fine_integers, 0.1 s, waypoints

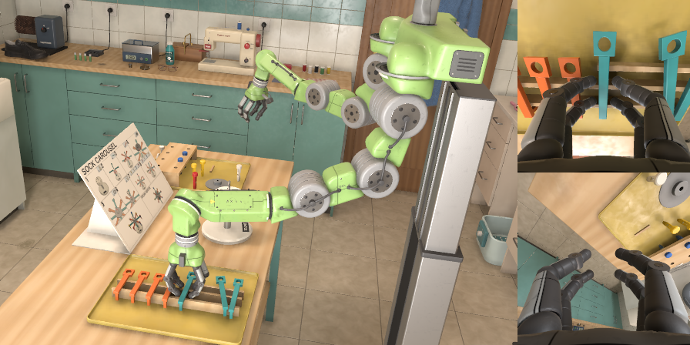R 557 -592 1087, 22 -16 -96, 63 78 1, 34, tips 18 -25 146, 18 24 146, -18 25 146, -18 -24 147. L 564 319 902, 0 0 -100, -100 0 0, 22, tips 19 19 146, 18 -19 146, -18 -19 146, -18 19 147. Base. Camera 247 1449 1809, 11 -90 -43, -99 -16 7
55732,-59167,108709,9656,27045,-1153,3366,1828,-2517,14642,1842,2450,14617,-1842,2450,14619,-1842,-2439,14672,56352,31876,90186,-22243,22158,40,2183,1871,1910,14637,1842,-1873,14648,-1842,-1893,14646,-1842,1887,14654,0,0,0

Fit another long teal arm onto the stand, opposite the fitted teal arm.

55685,-59117,108690,9575,27123,-1149,3392,1829,-2513,14646,1842,2472,14618,-1842,2484,14628,-1842,-2473,14680,56358,31870,90177,-22331,22158,9,1208,1871,1510,14637,1842,-1373,14648,-1842,-1393,14646,-1842,1387,14654,18,38,-4
